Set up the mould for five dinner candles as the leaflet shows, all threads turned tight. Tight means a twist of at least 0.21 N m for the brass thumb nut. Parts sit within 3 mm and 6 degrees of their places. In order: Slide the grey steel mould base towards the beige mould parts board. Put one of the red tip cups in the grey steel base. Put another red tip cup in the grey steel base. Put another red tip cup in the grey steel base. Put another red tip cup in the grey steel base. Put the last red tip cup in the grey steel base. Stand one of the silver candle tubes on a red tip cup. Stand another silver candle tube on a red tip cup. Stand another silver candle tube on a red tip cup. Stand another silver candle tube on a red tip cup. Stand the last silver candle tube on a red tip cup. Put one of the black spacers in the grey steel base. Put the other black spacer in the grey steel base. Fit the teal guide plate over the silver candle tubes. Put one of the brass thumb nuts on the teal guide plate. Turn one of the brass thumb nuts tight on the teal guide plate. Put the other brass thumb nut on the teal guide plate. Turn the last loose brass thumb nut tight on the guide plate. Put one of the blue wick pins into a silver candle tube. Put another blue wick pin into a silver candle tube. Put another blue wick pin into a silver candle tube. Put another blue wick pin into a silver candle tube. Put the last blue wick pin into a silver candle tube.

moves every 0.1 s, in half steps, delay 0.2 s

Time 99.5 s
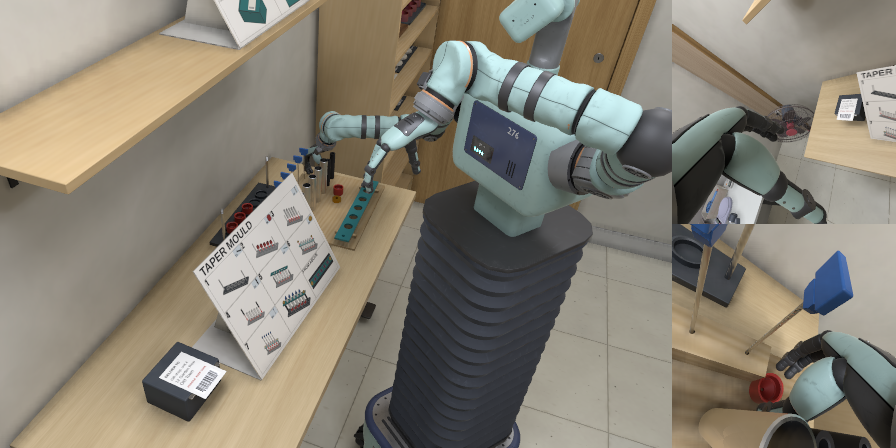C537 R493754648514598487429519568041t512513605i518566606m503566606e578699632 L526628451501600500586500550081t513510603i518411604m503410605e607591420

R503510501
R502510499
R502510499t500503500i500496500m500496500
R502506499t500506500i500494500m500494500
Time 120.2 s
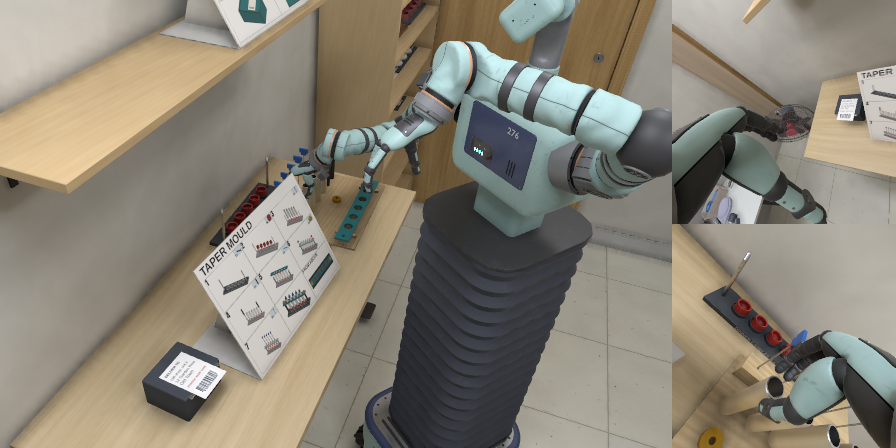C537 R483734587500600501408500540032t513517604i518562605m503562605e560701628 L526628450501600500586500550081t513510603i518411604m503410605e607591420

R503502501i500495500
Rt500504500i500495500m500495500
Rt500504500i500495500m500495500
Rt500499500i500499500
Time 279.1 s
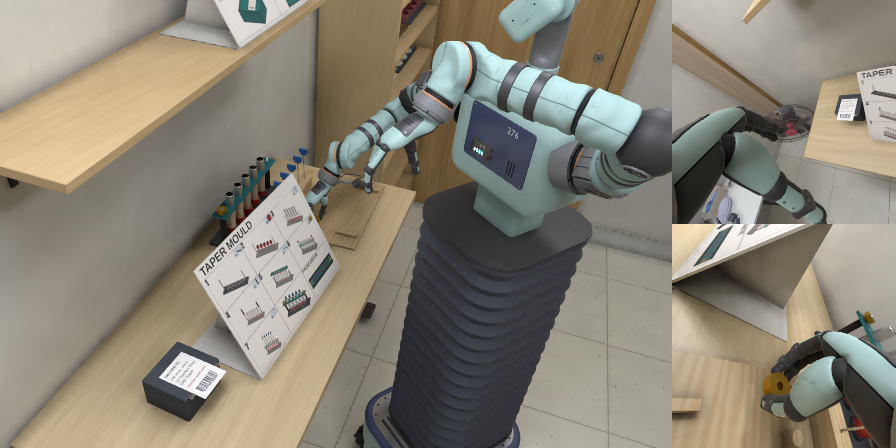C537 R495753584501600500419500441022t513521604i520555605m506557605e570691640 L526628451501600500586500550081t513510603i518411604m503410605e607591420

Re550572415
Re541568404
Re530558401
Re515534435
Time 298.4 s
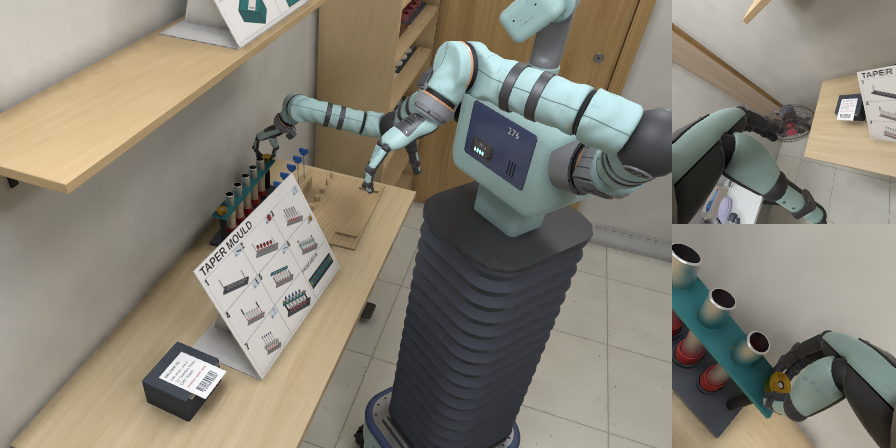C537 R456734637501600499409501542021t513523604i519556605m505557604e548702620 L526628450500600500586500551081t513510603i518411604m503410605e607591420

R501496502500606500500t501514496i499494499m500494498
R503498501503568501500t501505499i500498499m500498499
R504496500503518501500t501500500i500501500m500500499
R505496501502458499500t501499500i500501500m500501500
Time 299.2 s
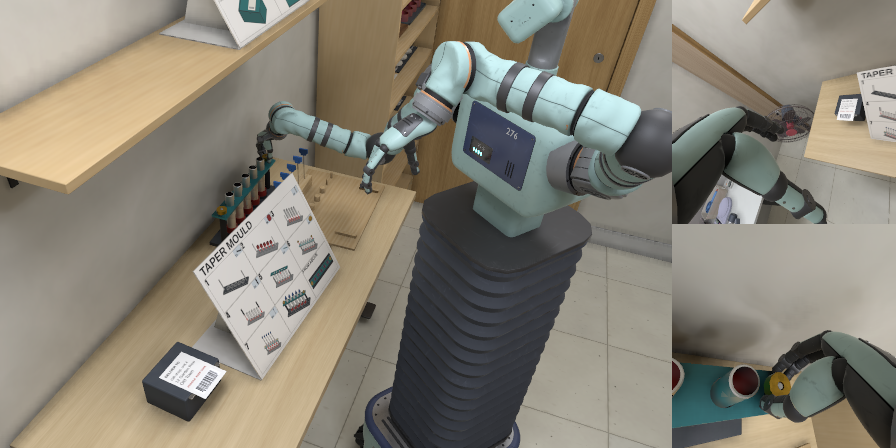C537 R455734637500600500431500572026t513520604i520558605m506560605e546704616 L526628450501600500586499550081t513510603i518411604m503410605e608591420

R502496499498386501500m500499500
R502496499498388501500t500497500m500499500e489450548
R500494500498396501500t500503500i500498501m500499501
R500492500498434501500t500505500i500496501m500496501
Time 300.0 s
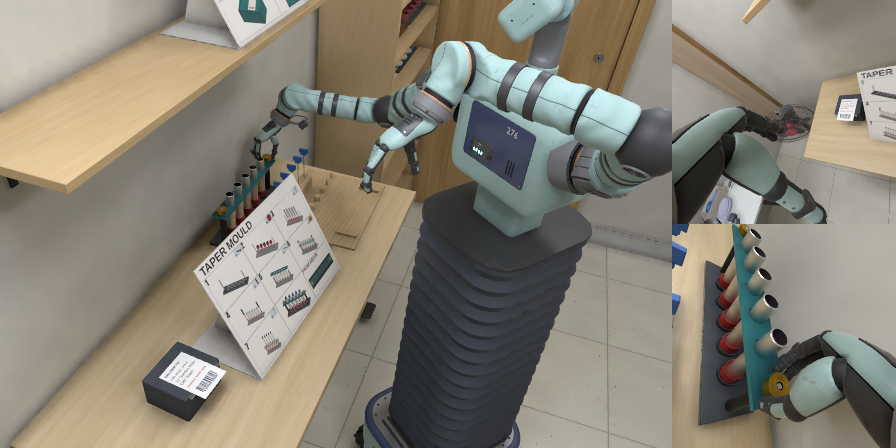C537 R455734637501600500411501455025t513520605i520557605m505557606e546689633 L525628451501600500586499550081t513510603i518411604m503410605e608591420

R502496499500592500500t502527489i498488496m499488495
R501496497501610502500t502523491i499489496e524542470
R501496497499612503500t502525490i499488496m500488495
R500496500499614503500t502527488i498486495m500486494
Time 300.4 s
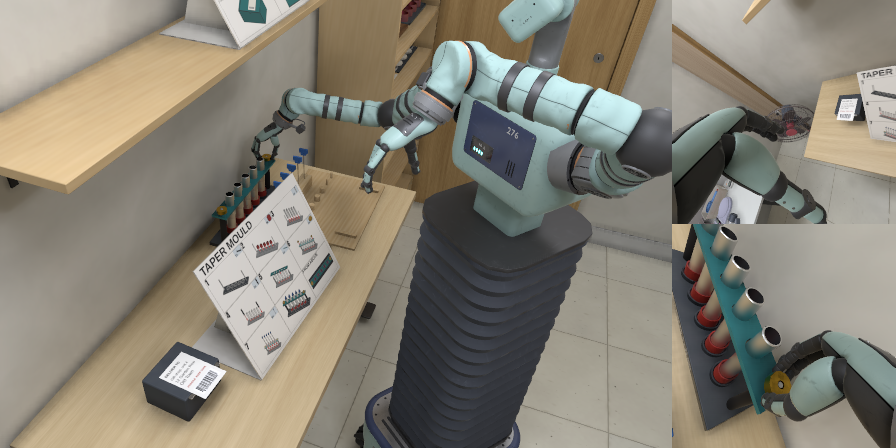C537 R456734637501600500400501501021t514523604i520556605m505557605e551695630 L526628451501600500586500550081t513510603i518411604m503410605e608591420

R500496500500614500500i498487496
R501494502502612499500t502526490m500487495
R503494501502606499500t501519493i499491497m500491496
R504494500502566499500t500507498i500497499m500497499
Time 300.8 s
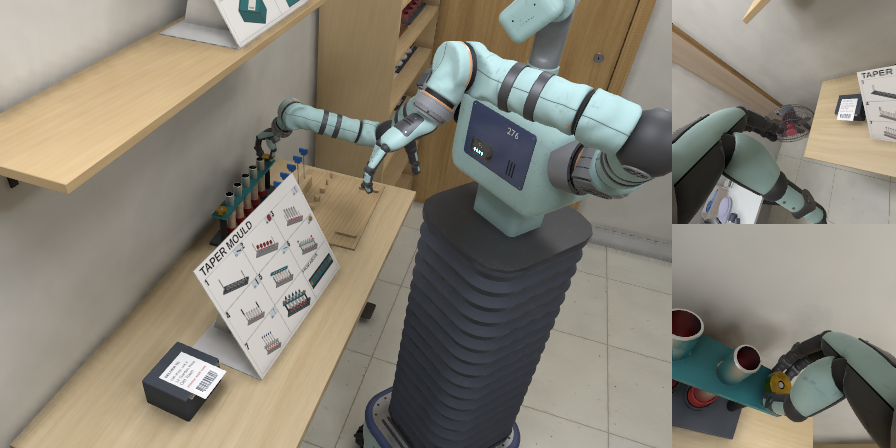C537 R455734637499600499436501577021t513523604i520556604m505557604e542704612 L526628450501600500586500551081t513510603i518411604m503410605e607591420

R504494500502514499500t501500500i500501500m500501500
R505494501502456499500t501499500i500502500m500501500
R504496500500408500500t501499500i500502500m500502500
R504496500499390498500t500499500i500502500m500502500
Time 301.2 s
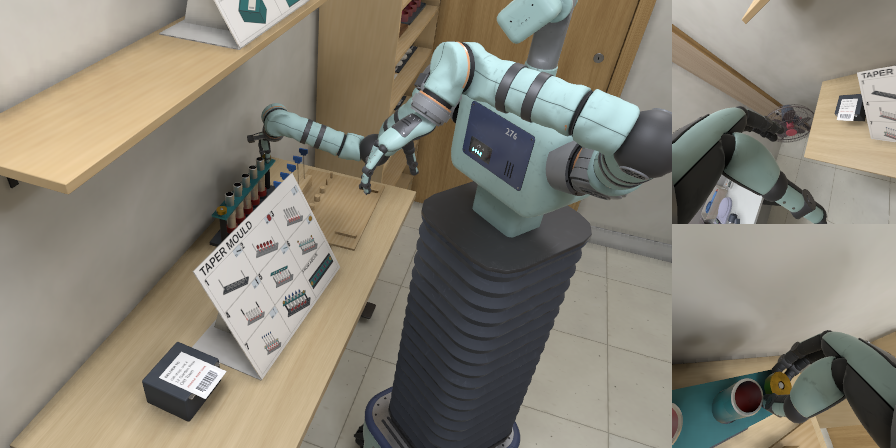C537 R455734637499600500464500593024t513521604i520557605m505558605e539705607 L525628450501600500586499550081t513510603i518411604m503410605e608591420

R504496500499386498500
R503498498498384501500t499499500
R502498499498386501500m500499500
R502496499497386499500
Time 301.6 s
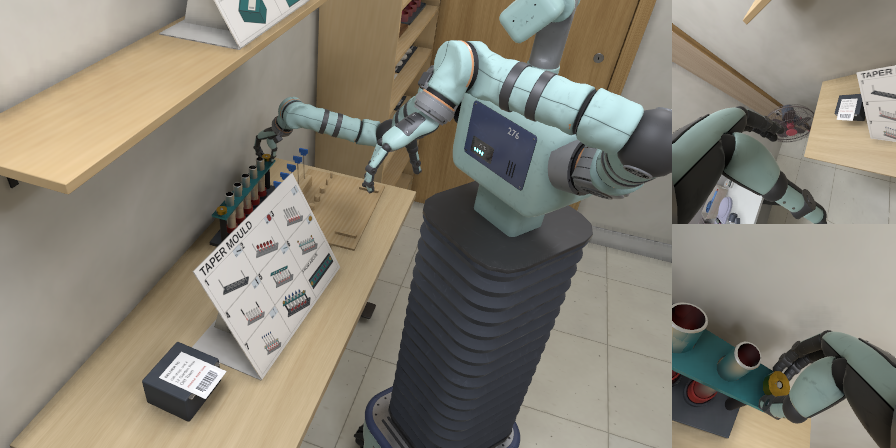C537 R456734637501600500403501526027t514520604i520559605m505560605e551698628 L526628451500600500586500550081t513510603i518411604m503410605e608591420

R502494499498394501500t499502501i500500501
R500492500498434504500t499504501i500497501m500496501
Rt500504500
R504494500500496500500t500505499i500499500m500499500
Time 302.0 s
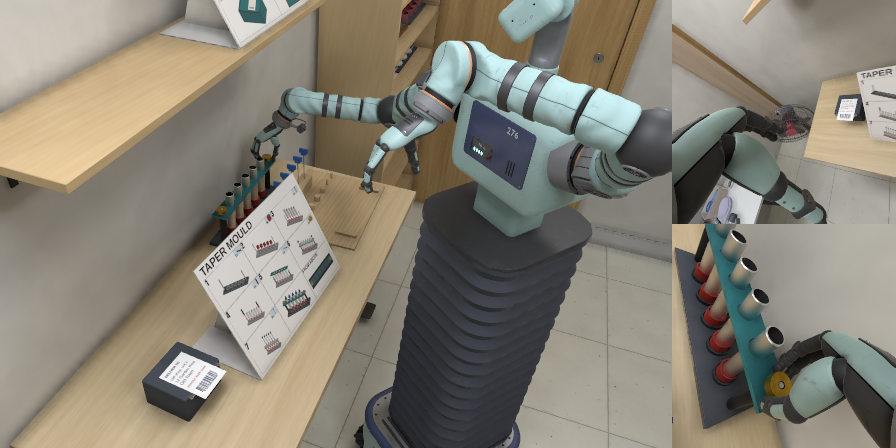C537 R455734637500600501409501459027t513519605i520559605m505559605e547688635 L525628451501600500586500550081t513510603i518411604m503410605e608591420

Rt500514496i499496499m500497498
Rt501519494i499493497m500493496
Rt501520493i499491497m500491496
R501496497498508501500t501523492i499489497m500489496
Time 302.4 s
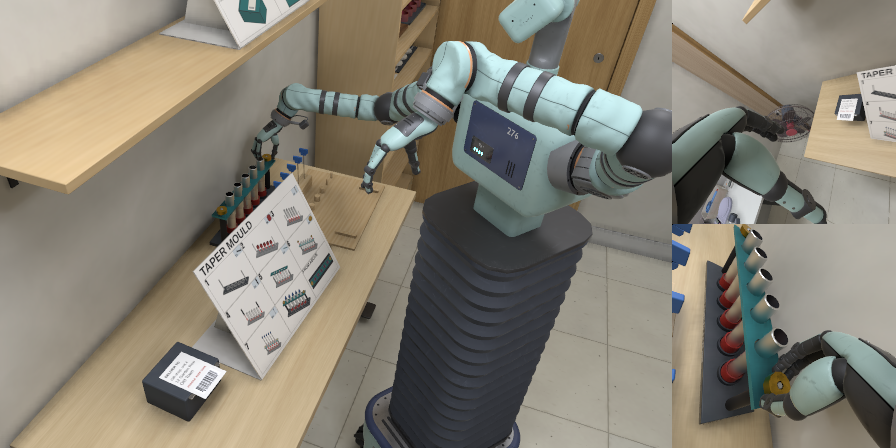C537 R456734637500600500411500455022t514522604i520557605m505557605e546688635 L526628451501600500586500550081t513510603i518411604m503410605e608591420

R499496498498550501500t501526489i498488496m500488495e523518496
R499496498500592500500t502527489
R501496497500610500500t501526490e522540471
R500496500499612503500t501524491i498490497m499489496
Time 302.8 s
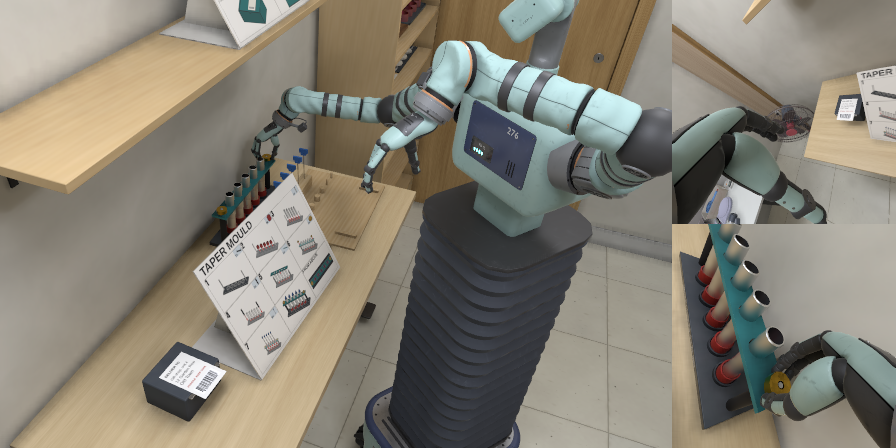C537 R456734637501600500400501490021t514523604i520555605m506557604e551691634 L526628451501600500586500550081t513510603i518411604m503410605e608591420

R498496501501614502500
R500496500501614502500t501521492i499492497m499490496
R501496502501614502500t501520493i499492498
R501496502502606499500t501515496i499494499m500493498
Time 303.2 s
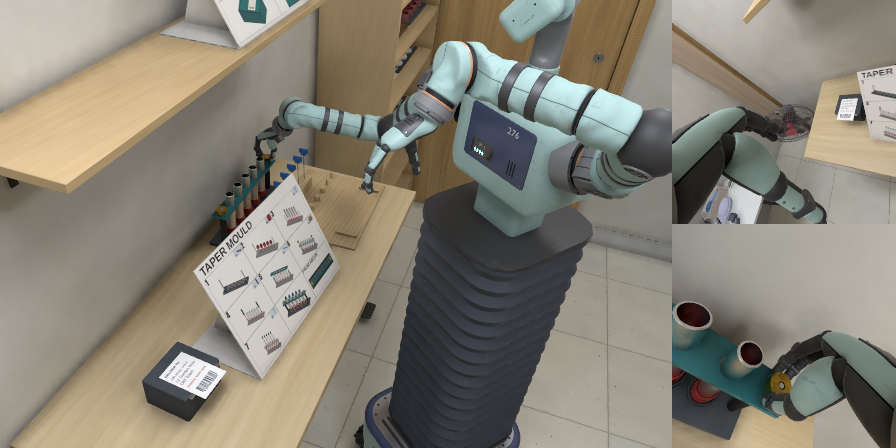C537 R455734636499600499428500569021t513523604i520556605m505557605e546702619 L526628450501600500586500551081t513510603i518411604m503410605e607591420

R503494501502566499500t500505499i499498500m500498500
R504494500502516499500t501500500i500501500m500501500
R505496501502456499500t501499500i500501500m500501500
R505496501500408500500t501499500i500502500m500502500
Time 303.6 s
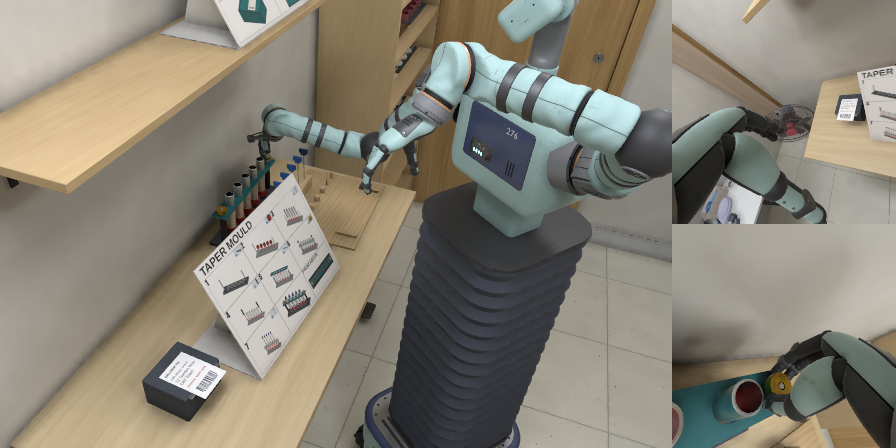C537 R455734637499600500469500595023t513522604i520556605m505558605e536704606 L525628450501600500586499550081t513510603i518411604m503410605e608591420

R504496500500390500500t500499500i500503500m500502500e569472606
R504496500500386500500t499499500i500502500m500502500
R504498500498384501500m500500499
R502496499498386501500m500499500e513444566
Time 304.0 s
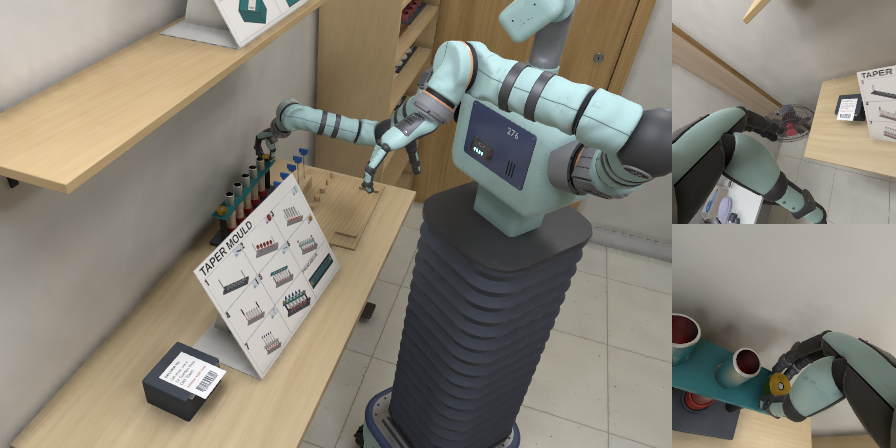C537 R455734637500600500412500547027t514520605i520559605m505560605e550699626 L526628451500600500586500550081t513510603i518411604m503410605e608591420

R502496499498386501500t499498500
R502494499498394501500t499504500i500498501m500499501e463462517
R500492500498434501500i500496501m500496501
Rt499501500i500501500m501500500
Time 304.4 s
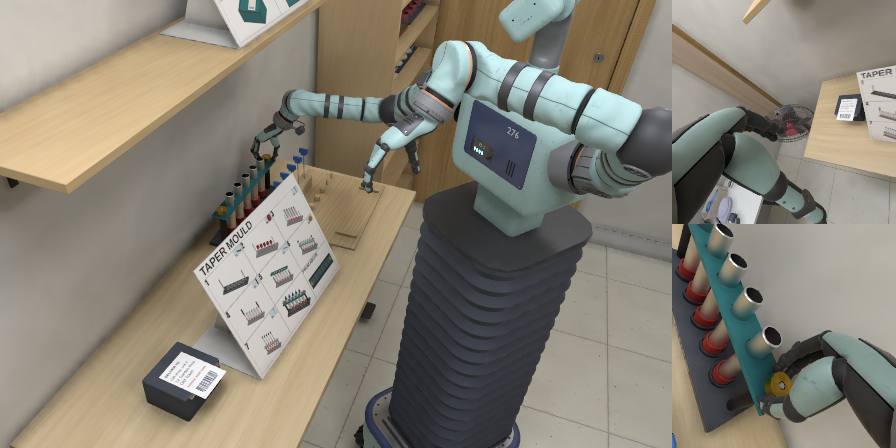C537 R455734637500600500409500459027t513519605i520558605m505559605e548688636 L526628451501600500586500550081t513510603i518411604m503410605e608591420

Rt501516496i499494498m500494498
R502494499498508501500t501521493i499493497m500493496
R502496499500548500500t502524491i499491497m499491496
R502496499500592500500t502528489i498489497m499489496e538524498
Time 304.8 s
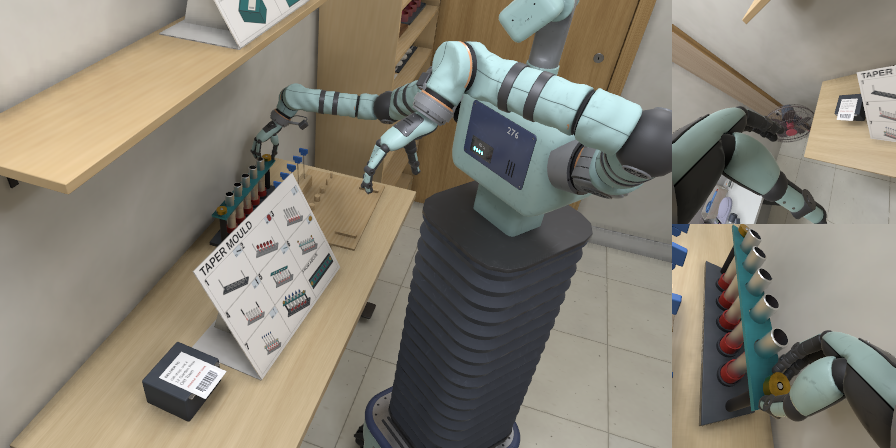C537 R456734637500600499409500458022t514521605i520556605m505557605e547687635 L526628450501600500586500550081t513510603i518411604m503410605e608591420

R501496497501610502500t502528488i498488496m499488495
R499496498501612502500t502528488i498487496m500487495
R498496501501612502500t501528488i498486495m500485494e475554429
R499496503501614502500t501526490i498487496
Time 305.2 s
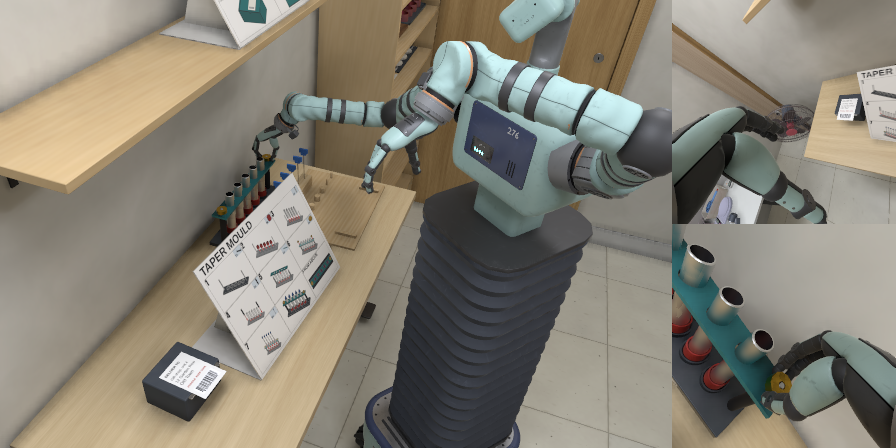C537 R455734636500600499409500542020t515524604i520555604m505557604e551695631 L526628450500600500586500551081t513510603i518411604m503410605e608591420

R501496502500614500500t500525490i498489496m500487495
R503496501500606500500t500519494i499492498m500491497
R504494500502566499500t500507498i500498499m500497499
R504496500502516499500t501500500i500501500m500501500
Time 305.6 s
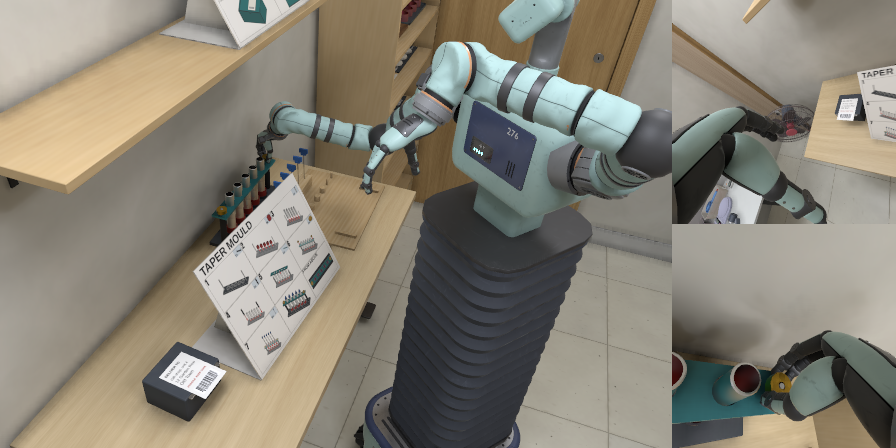C537 R455734637499600499462500593020t514523604i520554604m505557605e538703610 L525628450501600500586499550081t513510603i518411604m503410605e607591420

R505496501502456499500t501499500i500502500m500501500
R505496501500408500500t501499500i500502500m500502500e565484592
R506496499500388500500t499499500i500503500m500502500
R506496499500384500500t499499499m500502500
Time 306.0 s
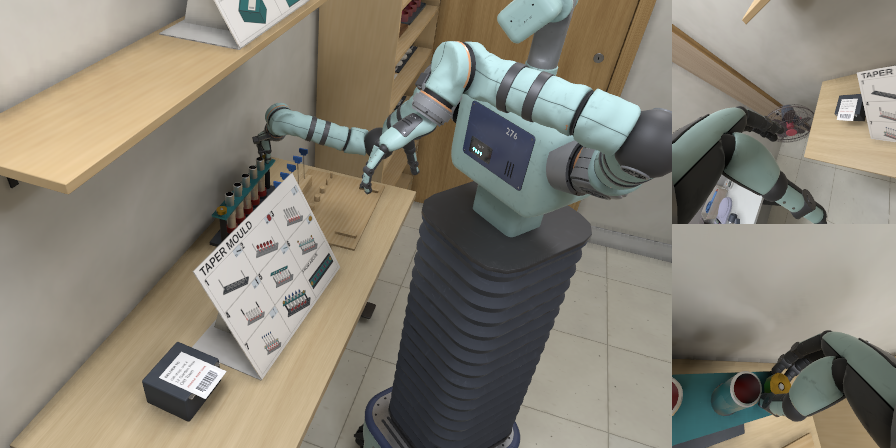C537 R455734637499600500440500580025t516520605i520556605m504559605e544702617 L526628450501600500586499550081t513510603i518411604m503410605e608591420

R502498499497384499500t499498499m500500499
R502498499497386499500m500499500
R502496499498386501500t499498500e488452539
R500492500498394501500t498501501i500499501m501499501
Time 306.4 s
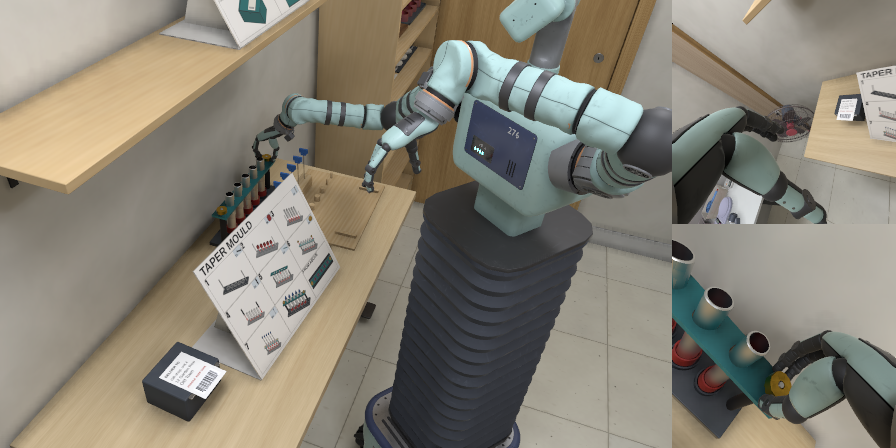C537 R456735637501600500400501505028t515519604i520559605m504560604e551690635 L526628451500600500586500550081t513510603i518411604m503410605e607591420

R500492500498434504500t498503501i500497501m501496501
R502494499498478504500
Rt500504499i499499499m500499499
Rt501516496i499495498m500495497
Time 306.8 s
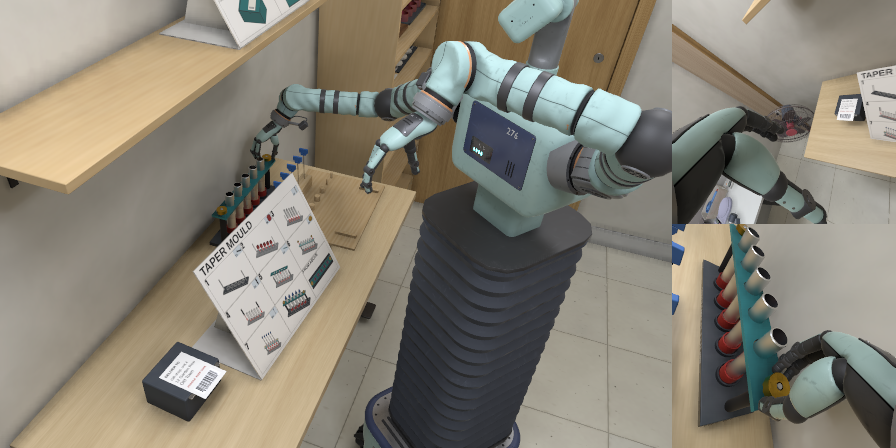C537 R455734637500600500410500455025t513519605i520557606m505557606e547686637 L525628450501600500586499550081t513510603i518411604m503410605e608591420

Rt502527490i498489496m499489494
R502494499500500500500t503533486i498485495m499485493
R501494497500508500500t504535483i498483494m499483492
R501494497502548499500t504536482i498481493m500481492e524506505
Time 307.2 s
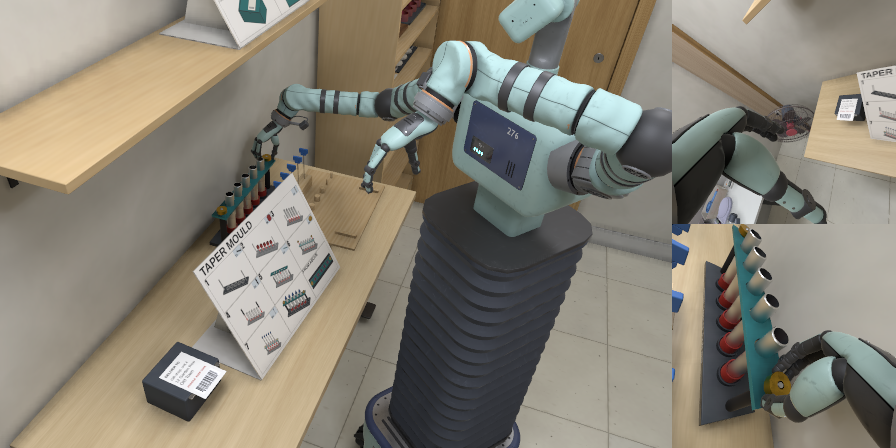C537 R456735637500600499410500455021t513523604i520556605m505556604e547686637 L526628451500600500586500550081t513510603i518411604m503410605e608591420

R501494497501590497500t504534484i497483494m500483493
R501494497500610500500t503530487i497485495m500485494e521532481
R501494497501614502500t504525491i497489497m499488496
R502494499501614502500t504519494i498491498m500490497
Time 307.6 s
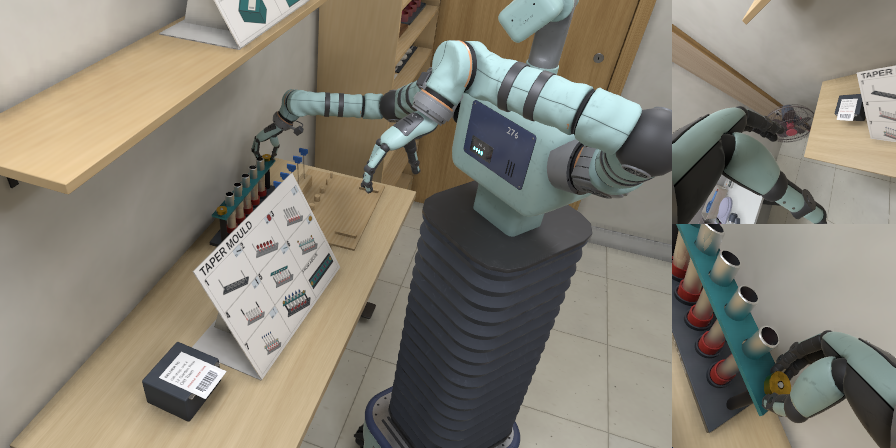C537 R455734637502600500401502511020t512523604i520555605m505556605e551689636 L526628451501600500586500551081t513510603i518411604m503410605e608591420

R502494499501614502500t503515496i498494499m500492498
R500494500501614502500t503510497i499495498m500494498
R502494499503608501500t501507499i499497499m500496499
R502494496503568501500t500503500i500499500m500499500
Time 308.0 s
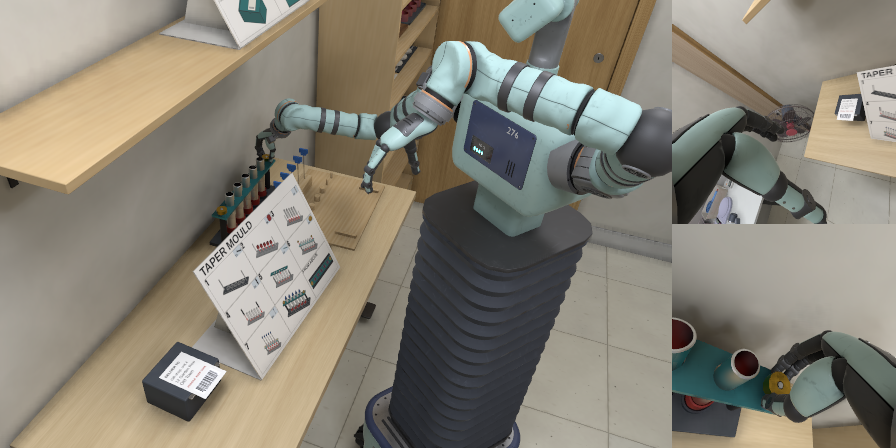C537 R455734637500600498444501583022t513521604i520555605m506556605e543700619 L526628450501600500586500550081t513510603i518411604m503410605e608591420

R502494496502516499500t500501500i500501500m500501500
R504494500500456500500t501500499i500501500m500501499
R504496500500408500500t501499499i500502500m500501499
R504496500500390500500t500498499i500503500m500502499
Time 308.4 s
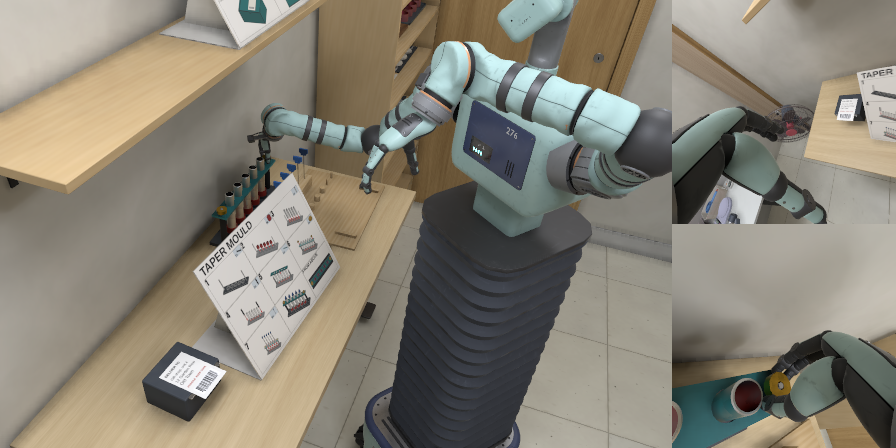C537 R455734637500600499456501590025t512520605i520557605m506559606e540701615 L525628450501600500586499550081t513510603i518411604m503410605e608591420

R504496500500386500500t500496500i500504500m500504500
R503496498498386501500i500502500m500503500
R502496499498386501500m500501500
R503494501498388501500t500499500m500499500
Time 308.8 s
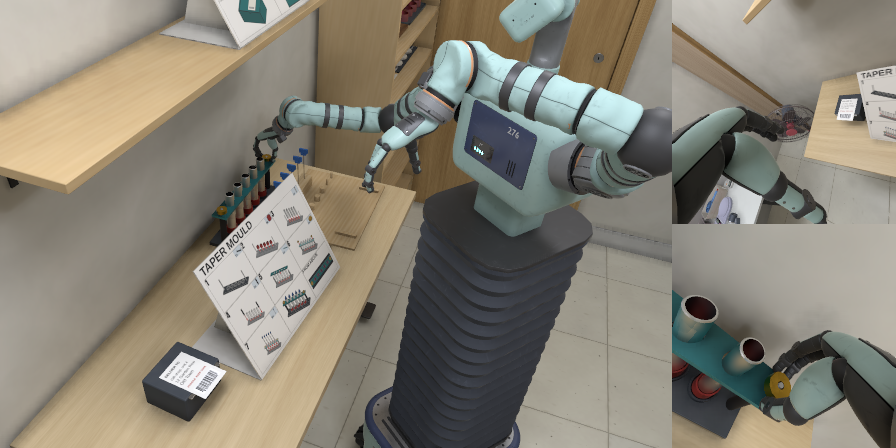C537 R455734636501600500403501526031t513517604i520560605m506562605e551691634 L526628451500600500586500550081t513510603i518411604m503410605e608591420

R501492502497396502500t500503500i500497500m500498500e468470509
R500492500498434504500t500505500i500495500m500496500
R502494499499476503500m500496500
Rt500499500m500496500
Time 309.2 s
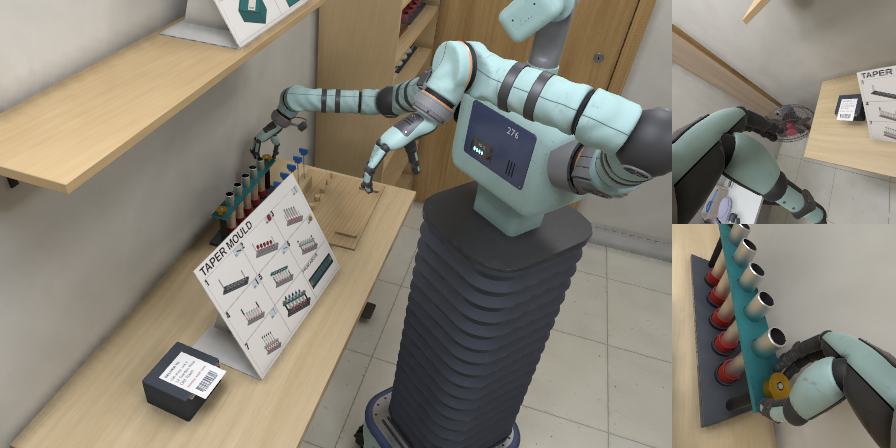C537 R455734637500600500410500457028t513518604i520558605m506560605e547684638 L525628451501600500586499550081t513510603i518411604m503410605e608591420

R504496500500510500500t500503500m500499500
R503498501499550498500t501518495i499492497m499493497
R502498499499590498500t503532488i498485495m499486494e533512504
R503496498500608500500t505537482i497481492m499483492
